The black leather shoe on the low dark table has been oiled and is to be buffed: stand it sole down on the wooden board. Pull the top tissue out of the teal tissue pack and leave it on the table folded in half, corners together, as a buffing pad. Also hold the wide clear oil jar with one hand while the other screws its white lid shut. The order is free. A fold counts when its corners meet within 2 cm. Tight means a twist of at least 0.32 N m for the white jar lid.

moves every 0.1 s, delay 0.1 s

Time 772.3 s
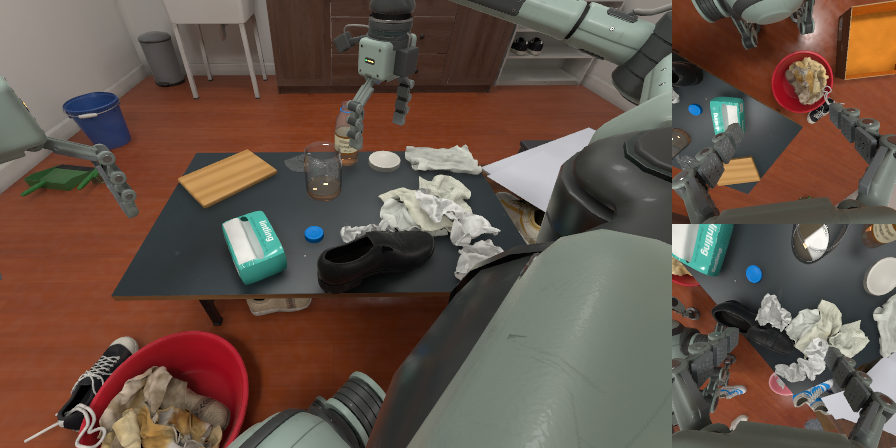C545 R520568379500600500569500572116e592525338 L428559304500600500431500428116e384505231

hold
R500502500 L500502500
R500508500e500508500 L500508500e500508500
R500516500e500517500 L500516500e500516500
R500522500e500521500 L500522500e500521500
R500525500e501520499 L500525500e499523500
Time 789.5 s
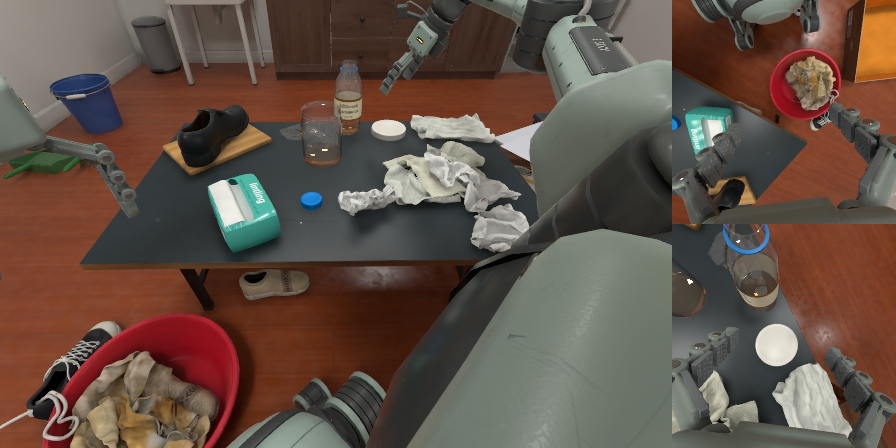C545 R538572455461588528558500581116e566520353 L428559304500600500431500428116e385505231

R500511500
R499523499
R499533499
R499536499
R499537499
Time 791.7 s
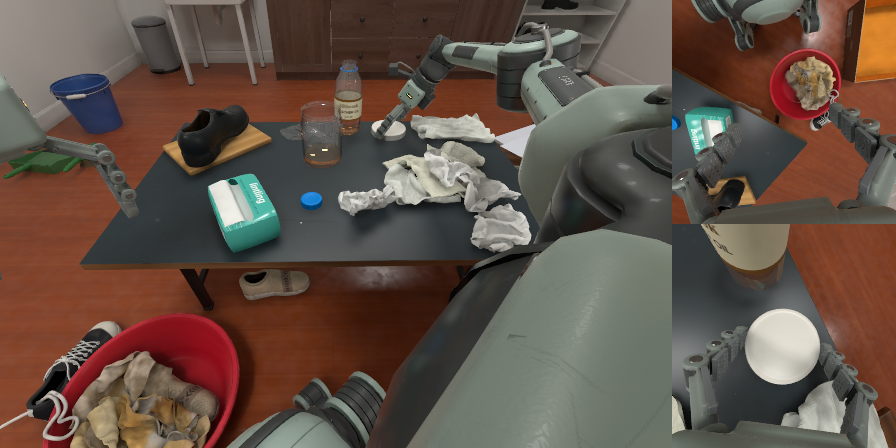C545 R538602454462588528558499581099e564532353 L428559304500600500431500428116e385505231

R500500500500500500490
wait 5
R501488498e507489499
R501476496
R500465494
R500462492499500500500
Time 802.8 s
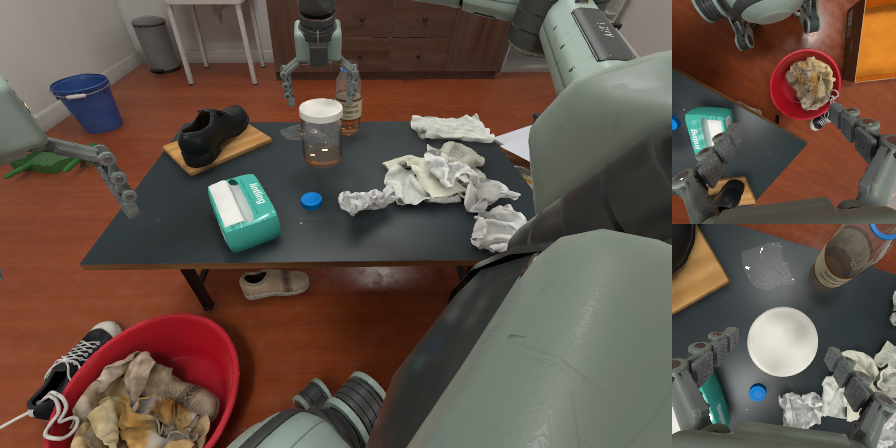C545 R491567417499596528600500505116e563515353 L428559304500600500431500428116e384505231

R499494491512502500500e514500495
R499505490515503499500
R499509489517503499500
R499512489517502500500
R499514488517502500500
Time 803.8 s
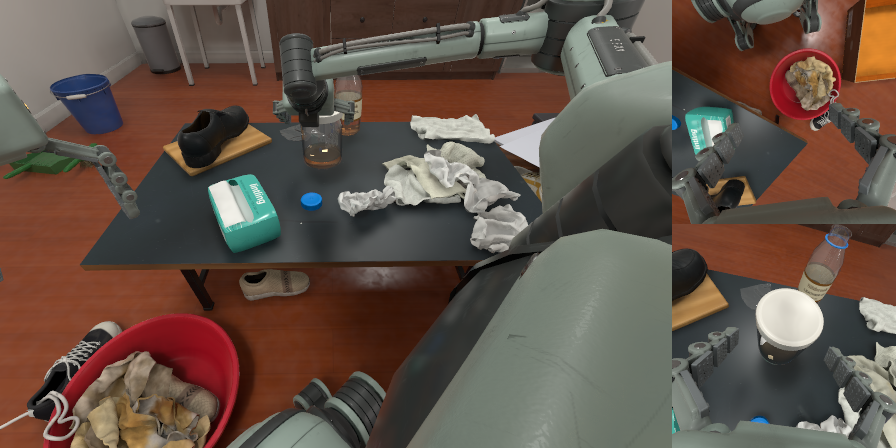C545 R490574404505563577600499495116e571520351 L428560304500600500431500428116e384505231

R499512488516503499500e483504507
R499510489514502499500
R498507492511501500500
R499505496
hold
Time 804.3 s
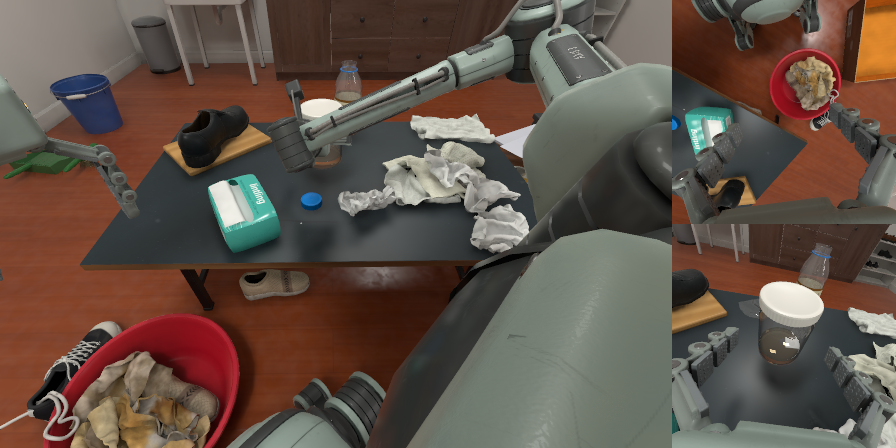C545 R489579399508541591600500491116e563523354 L428559304500600500431500428116e384505231

hold
R501506509
R502513519
R503517526
R503518528500500500500
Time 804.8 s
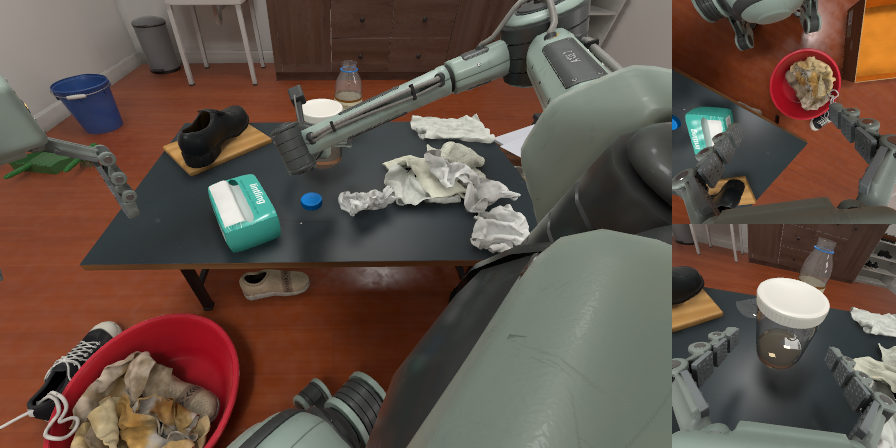C545 R489583404508541591600500491116e563524354 L428559304500600500431500428116e384505231

R503516526
R502512523e496501502
R502508518e496499501
R501505513
R501503507
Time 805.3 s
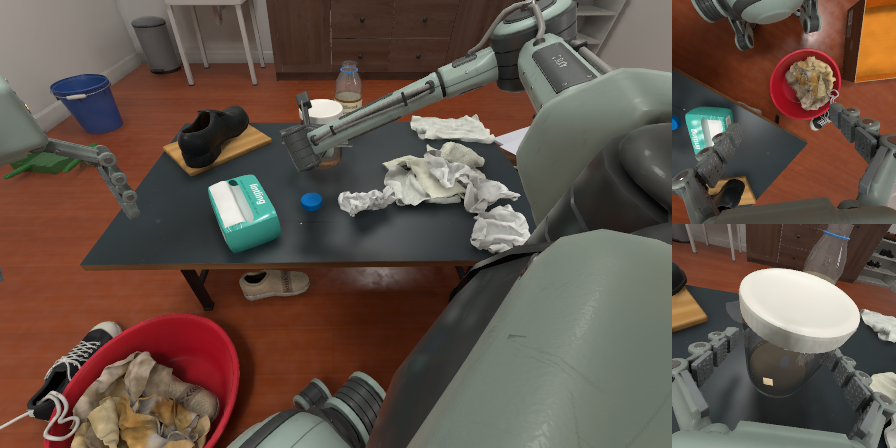C545 R491590417508541591600500491116e561526354 L428560304500600500431500428116e384505231

R500501502500500500500
hold
R500500500500500500460
R501500500500500500460
R500500500500500500460
R500500500
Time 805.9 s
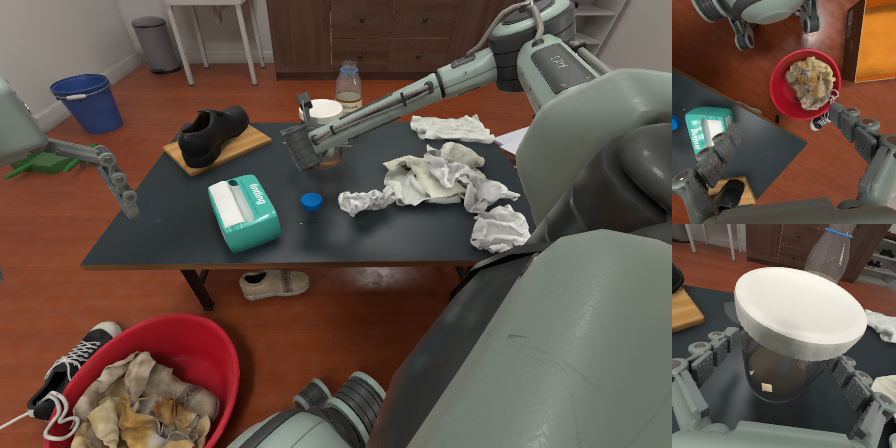C545 R491591418508541591600500491116e561526354 L428560304500600500431500428116e384505231

R500500500500500500460
R500500500500500500460
R500500500500500500490
R500500500500500500490
R500500500500500500490
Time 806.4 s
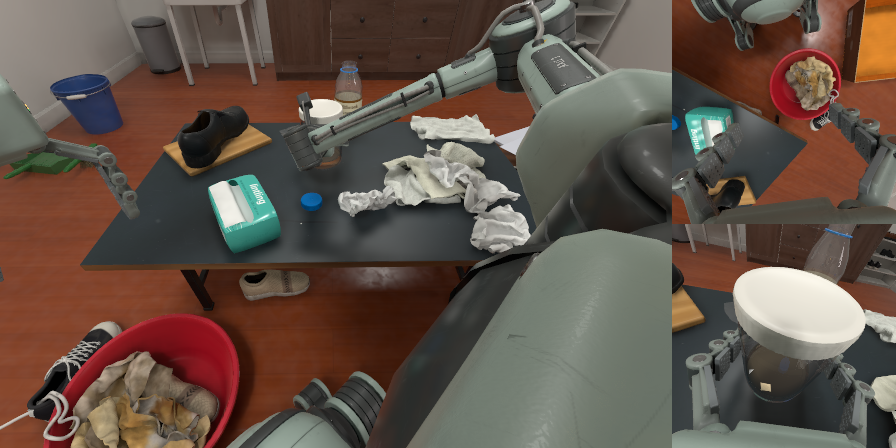C545 R491591418508541591600500491096e561526355 L428560304500600500431500428116e384505231

hold
hold
hold
hold
R498492497500499500500 L501495502500495500500
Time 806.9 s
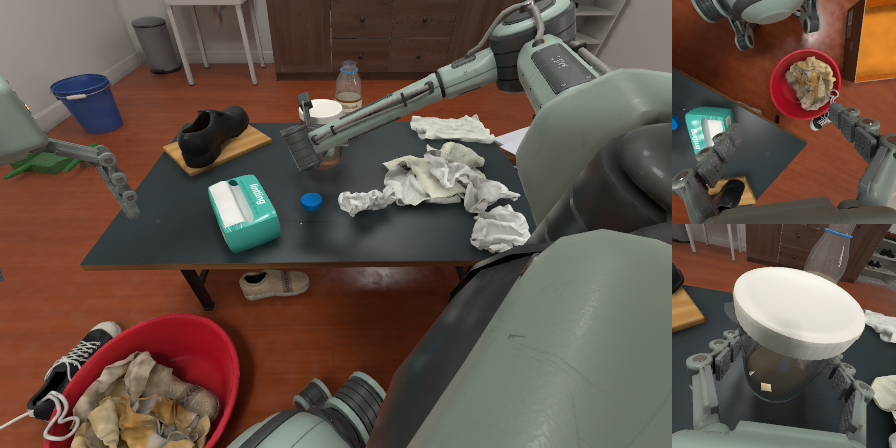C545 R491591418508541591600500491096e561526355 L428560304500600500431500428116e384505231

R495482494500498500500 L501490504500489500500
R494473492500498500500 L502486506500486500500
R493470491500498500500 L502484507500484500500
R492469490501498500500 L502483507500482500500
R491471488501497500500e504490498 L502483507500482500500
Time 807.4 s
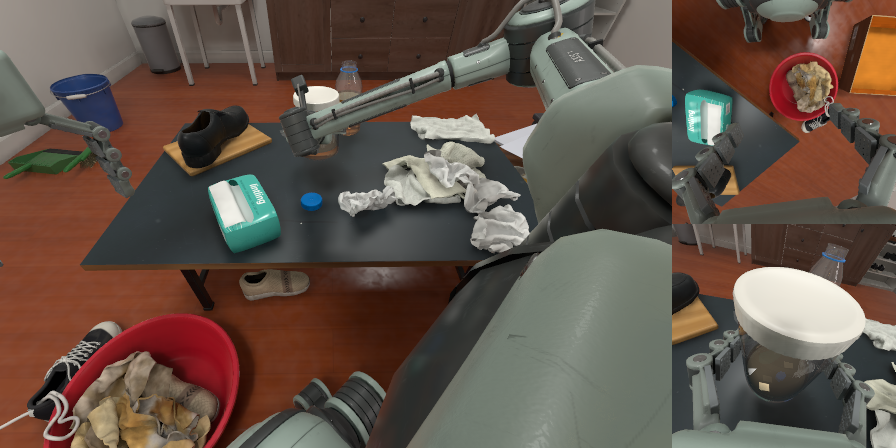C545 R488580415505542591600500494096e564523353 L429554307500600500447500415116e386501233

R487474484500496500500 L503484508500483500500
R484477479500495500500 L503484509500483500500
R480484474500492500500 L504486511500482500500e509487507
R477491470500489500500 L504488512501482500500
R476495468501488500500 L504490513500483500500
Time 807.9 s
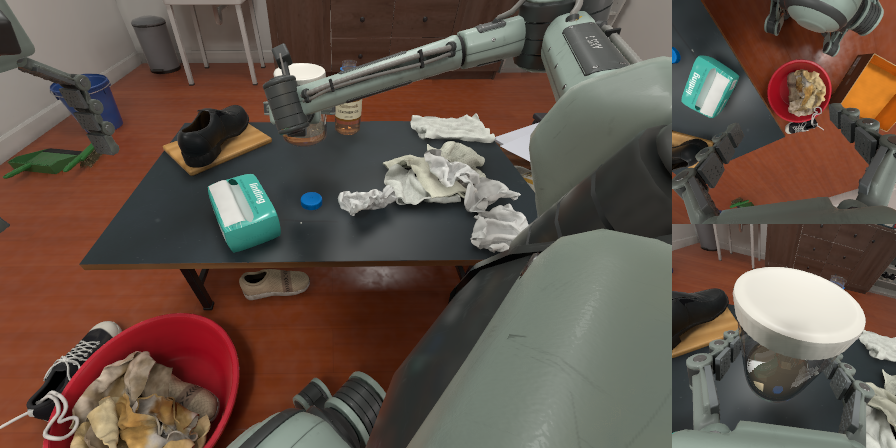C545 R481567404496541591600500504096e565519353 L430545312500600500480500402116e391495237

R475499467500489500500 L504491515500483500500
R475501467500489500500e488497503 L506492518501482501500
R475501467500489500500e488496503 L506494519501482501500e515493515
R476500467500489500500e487498504 L507495520500483500500e515493515
R475499466500489500500e485497504 L507495521501483500500e516494516
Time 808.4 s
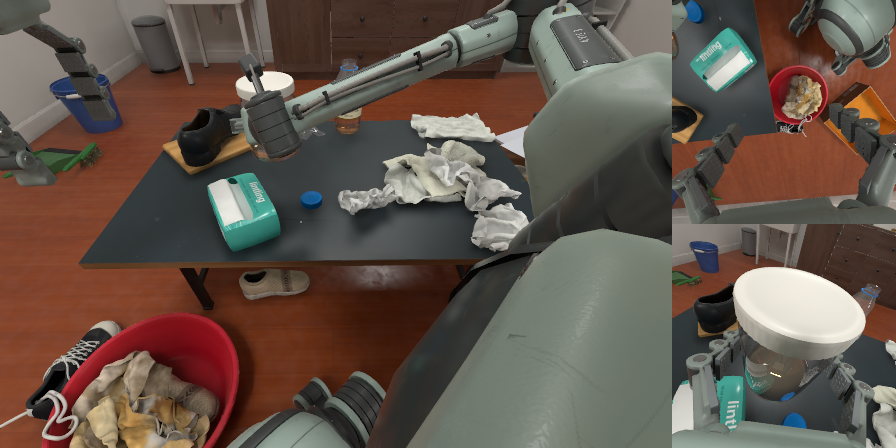C545 R467566386477541588597500526096e560518354 L433540321500600500514500401116e398491244

R475501466500489500500e484498504 L507498522501482500500e517497516
R475501467500489500500e482499504 L507497522501482500500
R475500467499489500500e482497504 L507497522501483500500
R476500467499489500500e481498503 L507498522500483500500
R476500466500488501500e480498502 L507497522500482500500
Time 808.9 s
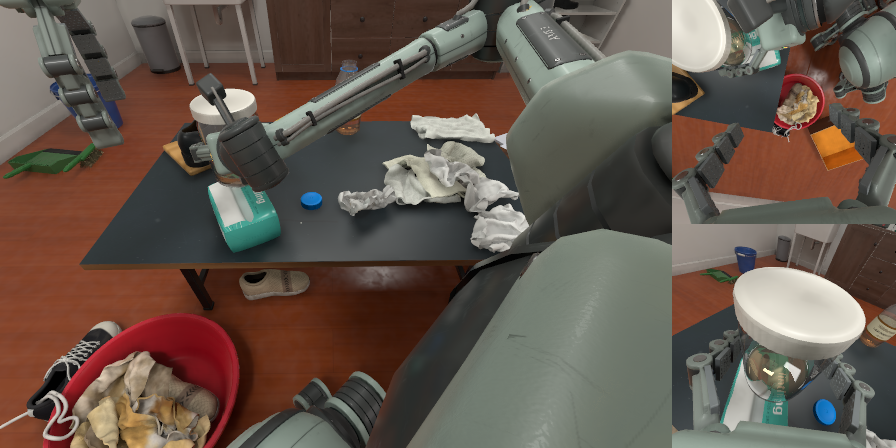C545 R453567367459541581589500545096e550517357 L437538333500600500547500412116e409489253

R476500467500489501500 L507497522501483501500
R480499473500491500500 L507497522501483501500
R486500480500493500500 L507497521501483500500
R493500490500496500500 L505498518501486500500
R498499497 L504499513501490501500
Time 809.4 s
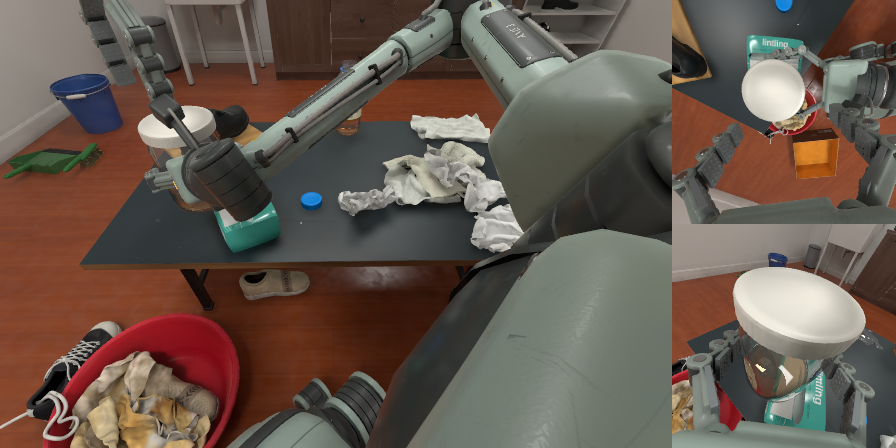C545 R442567351444541572579500561096e539517358 L441536345500600499574499433116e422490264

L502499507501495501500
hold
hold
L500500500500500500500
hold
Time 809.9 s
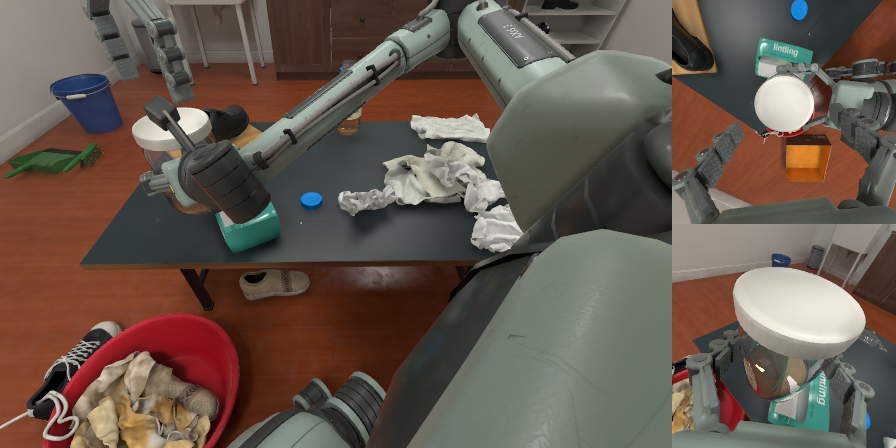C545 R441566350444541572579500562096e539517358 L442536349500600500580500440116e427491266

R500500500
L501502500500500500496
L501509500
L501517500
L500521500
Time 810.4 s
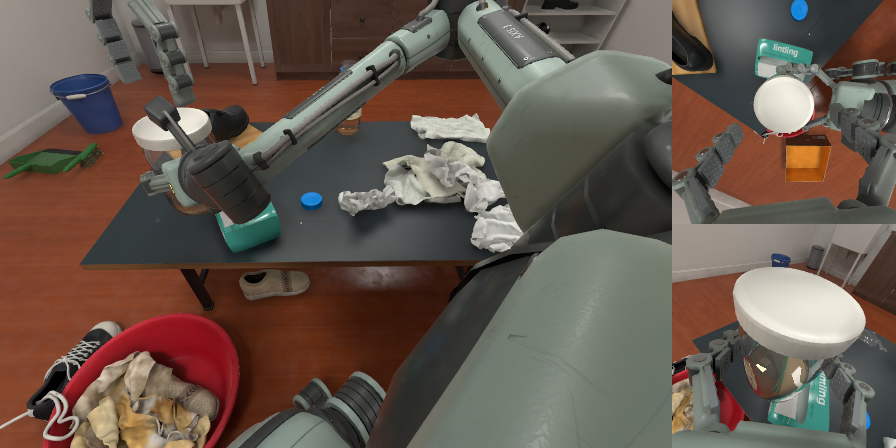C545 R441567350444541572579500562096e539517358 L442538349500600500580500440116e427492267

L500522500
L500518500e494504499
L500513500
hold
L500502500
